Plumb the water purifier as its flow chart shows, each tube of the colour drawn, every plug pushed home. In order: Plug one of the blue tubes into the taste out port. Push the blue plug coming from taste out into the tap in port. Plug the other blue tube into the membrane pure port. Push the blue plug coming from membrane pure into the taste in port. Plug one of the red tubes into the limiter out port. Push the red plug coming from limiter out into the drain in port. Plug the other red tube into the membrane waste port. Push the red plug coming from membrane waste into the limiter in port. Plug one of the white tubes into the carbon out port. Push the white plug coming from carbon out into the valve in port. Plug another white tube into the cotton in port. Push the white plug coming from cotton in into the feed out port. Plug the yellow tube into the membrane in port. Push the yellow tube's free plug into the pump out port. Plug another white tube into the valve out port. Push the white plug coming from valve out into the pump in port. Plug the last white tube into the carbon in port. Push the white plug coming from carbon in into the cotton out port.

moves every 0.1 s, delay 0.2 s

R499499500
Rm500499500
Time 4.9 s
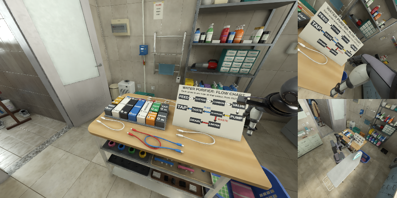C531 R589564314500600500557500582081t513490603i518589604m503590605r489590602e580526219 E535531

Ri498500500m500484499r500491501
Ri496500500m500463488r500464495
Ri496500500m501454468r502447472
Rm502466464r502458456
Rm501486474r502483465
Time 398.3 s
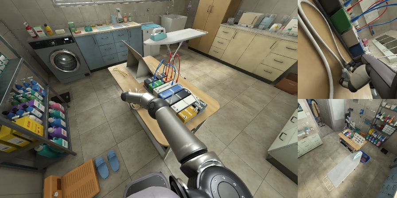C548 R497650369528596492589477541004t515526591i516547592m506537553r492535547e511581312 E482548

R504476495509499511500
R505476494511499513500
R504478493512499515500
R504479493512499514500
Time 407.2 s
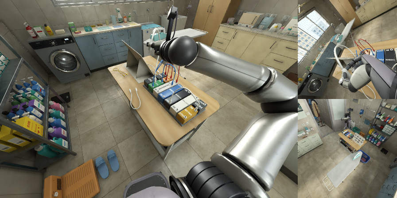C548 R501537360420510560558542570003t515526591i516546593m506537553r492536547e586546289 E482548

hold
hold
hold
hold
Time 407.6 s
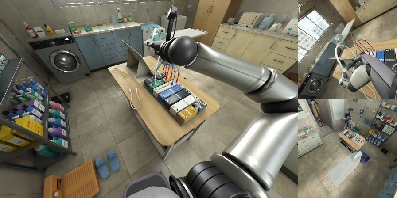C548 R501537360420510560558542570003t515526591i516546593m506537553r492536547e586546289 E482548

hold
hold
hold
hold
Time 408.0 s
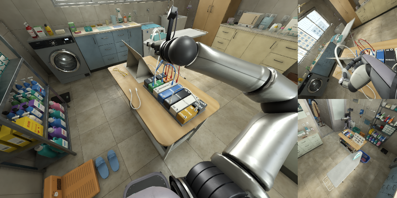C548 R501537360420510560558542570003t515526591i516546593m506537553r492536547e586546289 E482548

hold
hold
hold
hold
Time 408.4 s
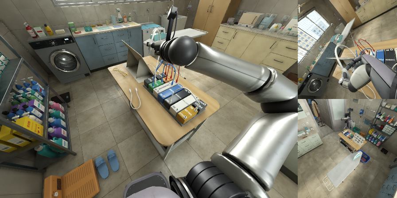C548 R501537360420510560558542570003t515526591i516546593m506537553r492536547e586546289 E482548

hold
hold
hold
hold
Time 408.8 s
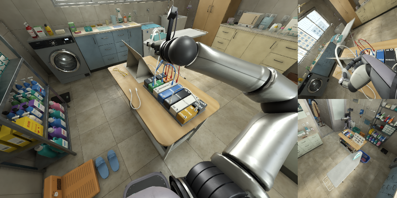C548 R501537360420510560558542570003t515526591i516546592m506537553r492536547e586546289 E482548

hold
hold
hold
hold
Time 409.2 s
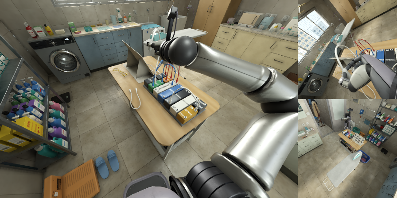C548 R501537360420510560558542570003t515526591i516546592m506537553r492536547e586546289 E482548

hold
hold
hold
Rt500518490
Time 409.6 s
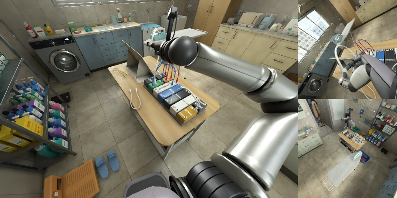C548 R501537360420510560558542570003t515526591i516546592m506537553r492536547e586546289 E482548

hold
hold
hold
hold
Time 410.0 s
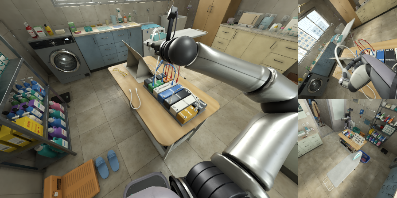C548 R501537360420510560558542570003t515526591i516546592m506537553r492536547e586546289 E482548

hold
hold
hold
hold
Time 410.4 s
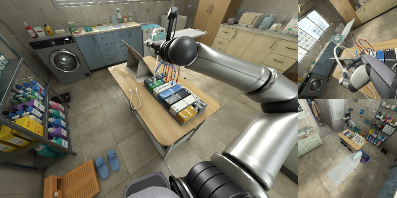C548 R501537360420510560558542570003t515526591i516546592m506537553r492536547e586546289 E482548

hold
hold
hold
hold
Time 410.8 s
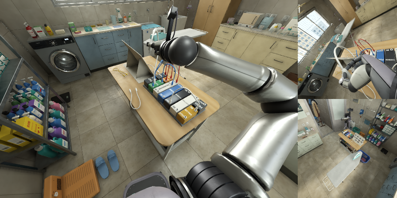C548 R501537360420510560558542570003t515526591i516546593m506537553r492536547e586546289 E482548

hold
hold
hold
hold
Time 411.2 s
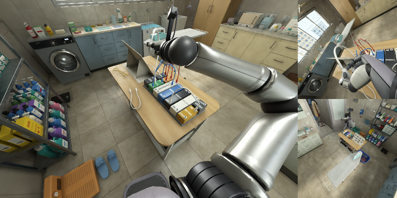C548 R501537360420510560558542570003t515526591i516546593m506537553r492536547e586546289 E482548

hold
hold
hold
hold
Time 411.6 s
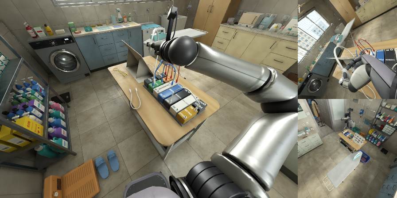C548 R501537360420510560558542570003t515526591i516546593m506537553r492536547e586546289 E482548

hold
hold
hold
hold
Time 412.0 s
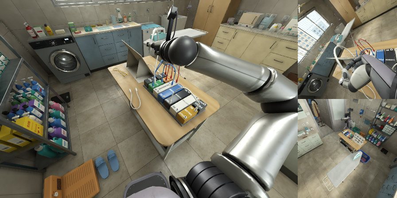C548 R501537360420510560558542570003t515526591i516546593m506537553r492536547e586546289 E482548

hold
hold
hold
hold
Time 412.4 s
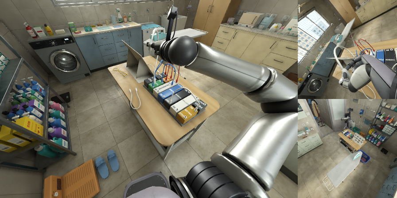C548 R501537360420510560558542570003t515526591i516546593m506537553r492536547e586546289 E482548

hold
hold
hold
hold
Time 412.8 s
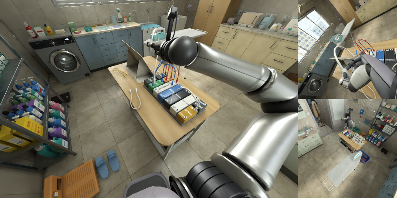C548 R501537360420510560558542570003t515526591i516546593m506537553r492536547e586546289 E482548

hold
hold
hold
hold
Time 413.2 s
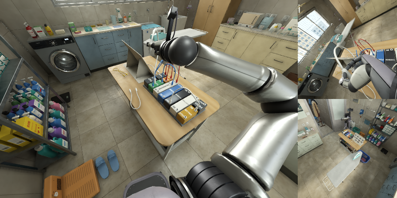C548 R501537360420510560558542570003t515526591i516546593m506537553r492536547e586546289 E482548

hold
hold
hold
hold
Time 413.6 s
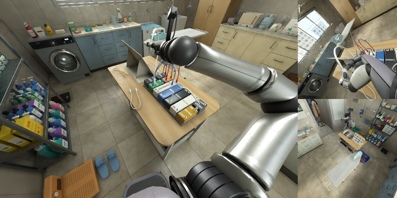C548 R501537360420510560558542570003t515526591i516546593m506537553r492536547e586546289 E482548

hold
hold
hold
hold
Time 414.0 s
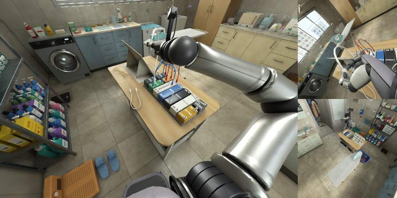C548 R501537360420510560558542570003t515526591i516546593m506537553r492536547e586546289 E482548

hold
hold
hold
hold
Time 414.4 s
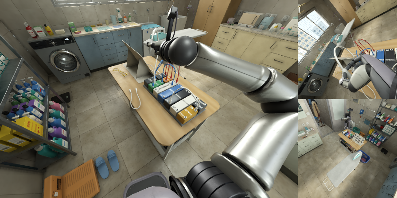C548 R501537360420510560558542570003t515526591i516546593m506537553r492536547e586546289 E482548

hold
hold
hold
hold
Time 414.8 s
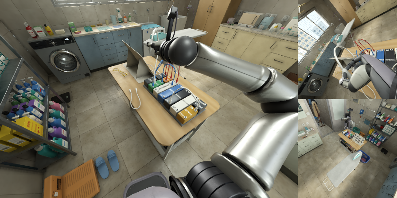C548 R501537360420510560558542570003t515526591i516546593m506537553r492536547e586546289 E482548

hold
hold
hold
hold
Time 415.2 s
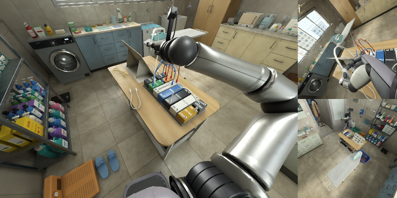C548 R501537360420510560558542570003t515526591i516546593m506537553r492536547e586546289 E482548

Rt500517491i504482485
hold
hold
hold
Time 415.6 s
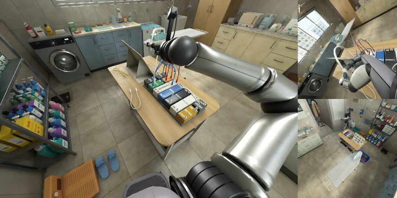C548 R501537360420510560558542570003t514526591i516546593m506537553r492536547e586546289 E482548

hold
hold
hold
hold
